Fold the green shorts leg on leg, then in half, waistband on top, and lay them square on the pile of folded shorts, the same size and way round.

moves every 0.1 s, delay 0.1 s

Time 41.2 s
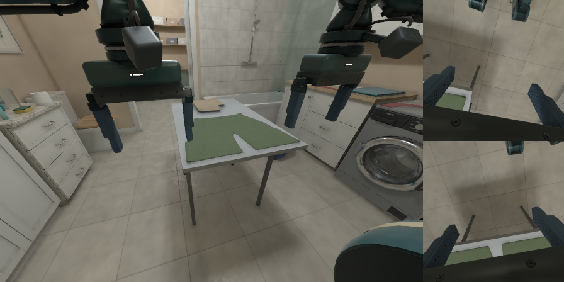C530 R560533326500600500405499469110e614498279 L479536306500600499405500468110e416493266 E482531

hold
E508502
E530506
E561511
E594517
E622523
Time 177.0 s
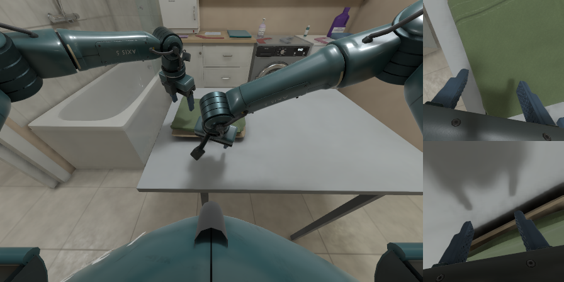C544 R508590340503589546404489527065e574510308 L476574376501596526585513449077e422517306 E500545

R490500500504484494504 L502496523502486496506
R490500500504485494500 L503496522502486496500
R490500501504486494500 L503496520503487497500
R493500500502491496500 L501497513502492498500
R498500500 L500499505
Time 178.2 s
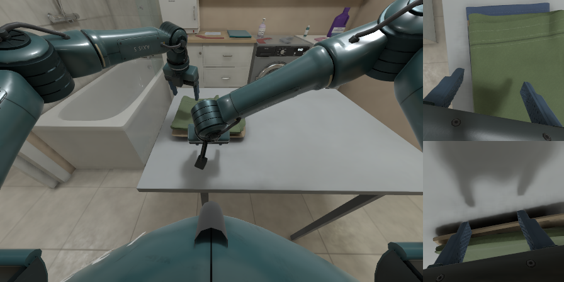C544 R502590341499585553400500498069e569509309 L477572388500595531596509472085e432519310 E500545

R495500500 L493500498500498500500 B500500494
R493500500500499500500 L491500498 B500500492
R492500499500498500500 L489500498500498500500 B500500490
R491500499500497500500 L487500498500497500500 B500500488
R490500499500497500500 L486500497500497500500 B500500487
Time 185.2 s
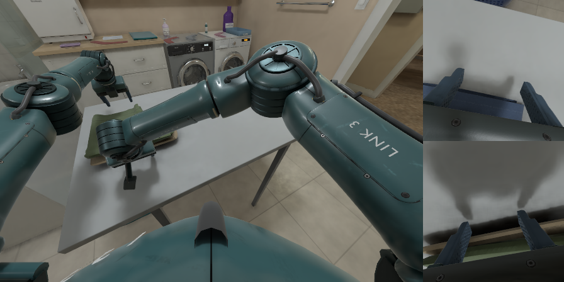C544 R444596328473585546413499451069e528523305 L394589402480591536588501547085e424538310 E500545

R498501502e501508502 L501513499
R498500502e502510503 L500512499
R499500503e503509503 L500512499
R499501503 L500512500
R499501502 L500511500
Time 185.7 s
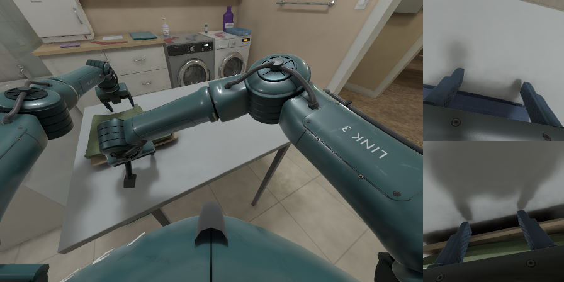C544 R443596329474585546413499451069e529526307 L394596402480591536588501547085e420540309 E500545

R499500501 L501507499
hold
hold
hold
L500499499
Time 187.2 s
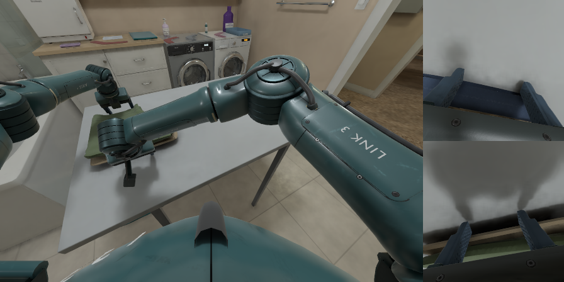C544 R442596330473585546413499451069e528527307 L395598397480591536588501547085e408537303 E500545

L503500497
L502500497
L502500497
L502500496
L502500496
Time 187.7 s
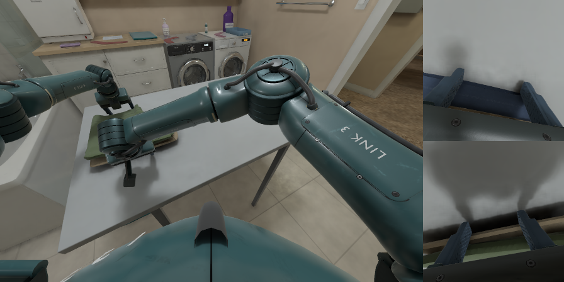C544 R442596330474585546413499451069e528527306 L396598395480591536588501547085e406536302 E500545

L502500496
L503500497
R500500501500500500500 L503500497
L503500496
L503500496
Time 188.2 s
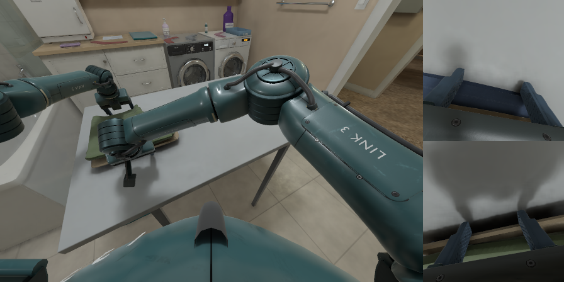C544 R443597329474585546413499451069e528527306 L397598394480591536588501547085e404535300 E500545

L502500496
hold
R500499500
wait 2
R499500501
R499500502 L502501498e500497500
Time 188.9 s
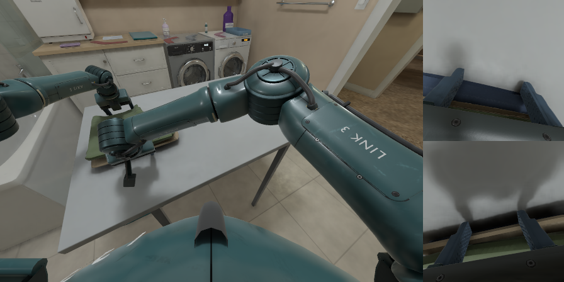C544 R443597329474585546413499451069e528527306 L397598393480591536588501547085e403534299 E500545

R499500502 Le500497500
R499500502 L502501498
R498500502 L502501498
hold
R499499502 L502501498
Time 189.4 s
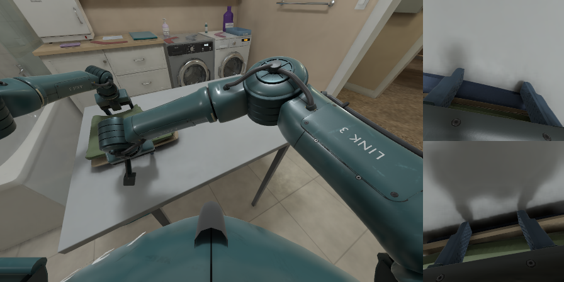C544 R442597330474585546413499451069e528527306 L397598393479591536588501547085e403534299 E500545

R499499502 L502501497
R499500502
R499500502
hold
hold
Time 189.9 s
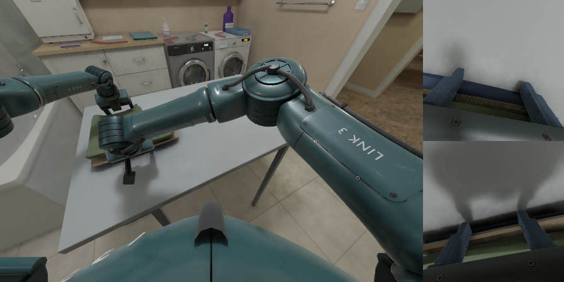C544 R442597331474585546413499451069e528528306 L398598392480591536588501547085e402533299 E500545

hold
R502499497 L500500502
R504499494 L498499505
R506499491 L496497508
R506499491 L495497509
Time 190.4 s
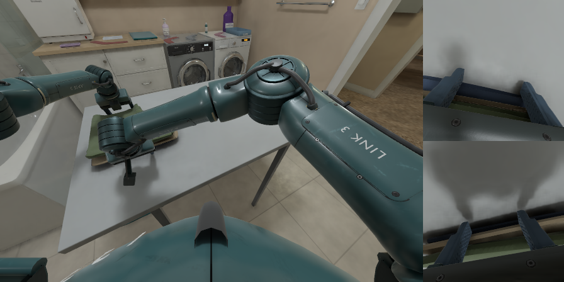C544 R443596330474585546413499451069e528527307 L397597394480591535588501547085e403534300 E500545

R505498492 L495498509
R506497493500501500508 L495497508500500500505
R508492494499501500500 L496490505
R511487496497501500516 L498483501500500500507
R512484498497501499500 L499480500
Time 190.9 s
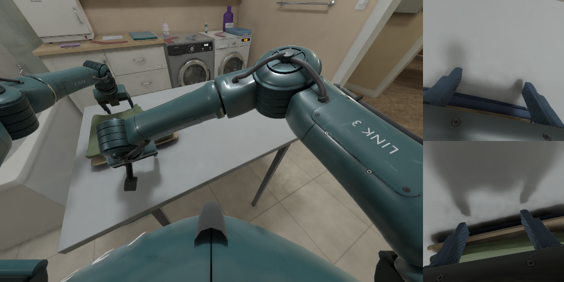C544 R446593326474585545412499452082e531524307 L395594397480591535588501547094e409535303 E500545

R512483498497501499508 L498480500500500500505
R512484498497502499500 L498480500
R512483498497502499508 L499480500500500500505
R512483498497502499500 L499481500
R512483498497502499508 L498480501500500500505
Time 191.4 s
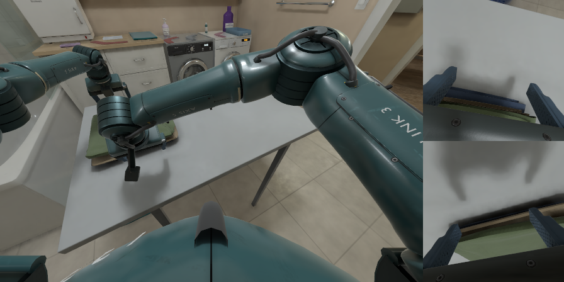C544 R453584325476588541411497455102e538519308 L394583397480591535588501547105e409531303 E500545

R512484498497501499500 L498480500
R513484498497502500500 L498481498
R517485499496503500500 L497483486499502500500
R522486500496505499500 L496486473497504500500
R524487501495505499500 L496488466496504500500
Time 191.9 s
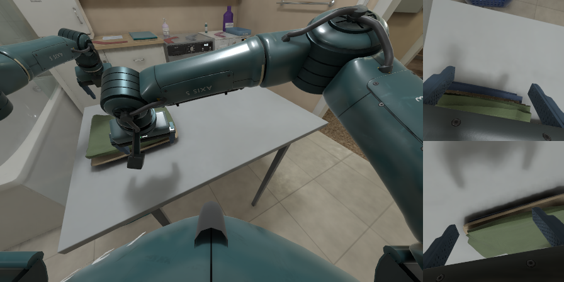C544 R461576324479591536409495459110e545514309 L393573393481592535589502545110e407526301 E500545

R524487500495505499500 L497488466496504500500
R524488501495506499500 L497488466496505500500
R524487500495506499500 L496488466496505499500e477491474
R524487500495505499500 L496489466496505499500e480491475
R525487501495505499500 L497488466496505500500
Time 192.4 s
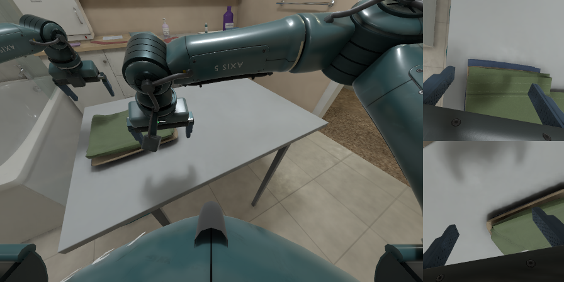C544 R474569324483594530405493470110e557511310 L391567375484594530593504537110e391520286 E500545

R524487501495506499500 L497488466495505500500
R524487500495506499500 L496488466495505499500
R524487500495505499500 L496488466496504499500
R524488501495505499500 L496488466496504500500
R525491502495505499500 L496492465495506500500
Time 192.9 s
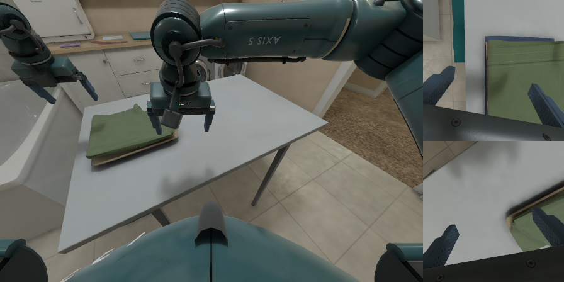C544 R487562324487597522402492480110e568509309 L389560357487596524596506528110e382519272 E500545

R526495504496505498500 L496496465495507499500
R526496504496505498500e519498495 L496497464495506498500
R527496504496505498500e519498495 L496497464495506498500
R527496504496505498500e519499495 L496497464494507498500
R526497504495505498500 L496497464494507498500
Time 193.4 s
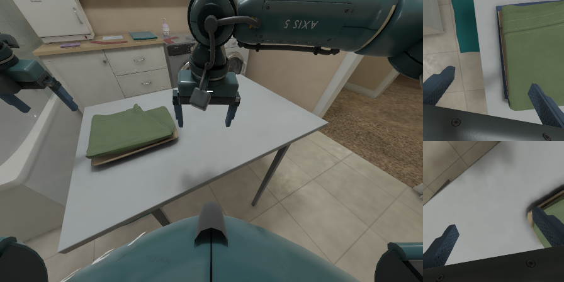C544 R501559326491598516401493490110e579508307 L387558337491598517599506516110e375523259 E500545

R526497504495505498500 L495498464495506498500
R526496505496505498500 L495498464495506498500
R526496504496505498500 L495497464495506498500
R525496504496505498500 L496497466495506499500
R517497503497504498500 L497498476496505499500
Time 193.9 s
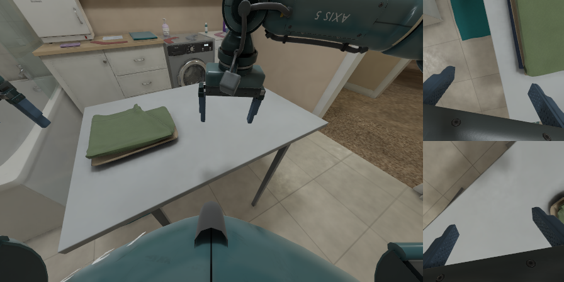C544 R515557328496600508400496499110e588509304 L385556318497600509600503504110e371531247 E500545

R509498502 L499499487
R505499501499501499500 L499500493
R505499501 L499500494499501500500
R505500501499501500500 L499500494
R504500501 L499500494499501500500
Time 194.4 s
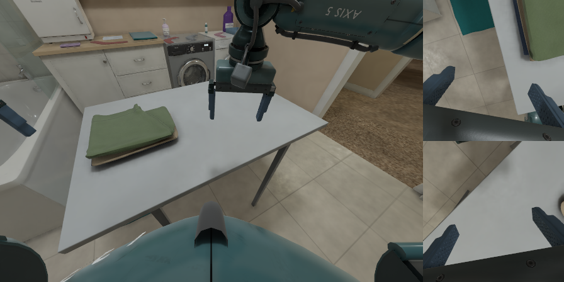C544 R520556329498600505400497503110e592510303 L384556311498600506600502499110e370534242 E500545

R504499500 L499499493498501499500
R505499500499501499500 L499499493
R505499501 L499499494499501500500
R505499501499501500500 L499500494499502500500
R508499501499502500500 L500500495
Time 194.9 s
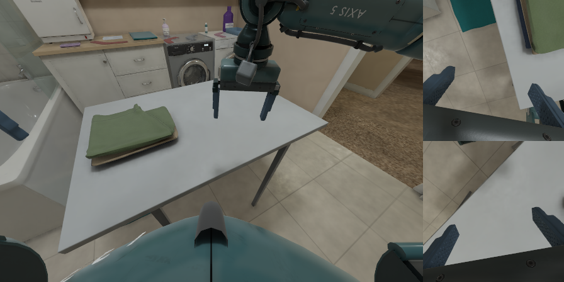C544 R522556330498600503400498504110e593510302 L384555308498600504600502497110e370535241 E500545

R515498502498503499500
R519497503497504498500
R513498502 L500500500
R504499501
hold
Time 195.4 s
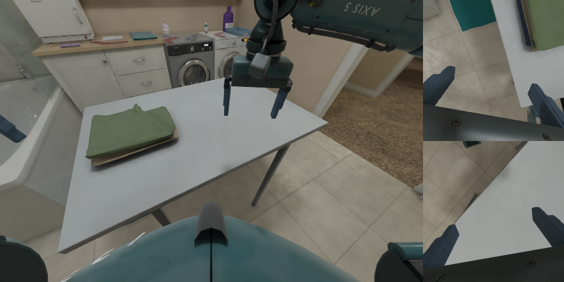C544 R529555330500600500400500509110e597511301 L384555307499600504600501496110e370536240 E500545

hold
hold
R500500500
hold
hold
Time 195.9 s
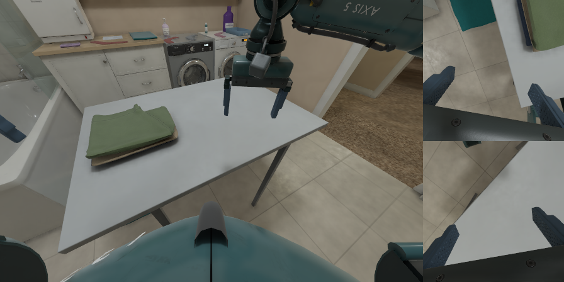C544 R529554331500600500400500509110e597511301 L384555307499600504600501496110e370536240 E500545

hold
hold
hold
hold
hold
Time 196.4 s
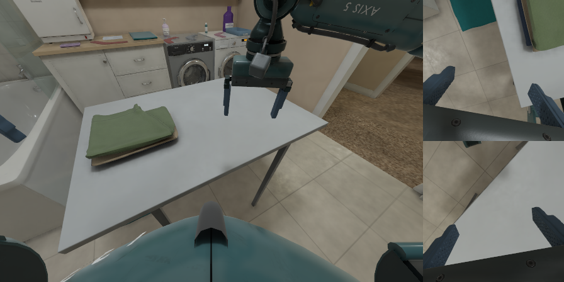C544 R529554331500600500400500509110e597511301 L384555307499600504600501496110e370536240 E500545

done
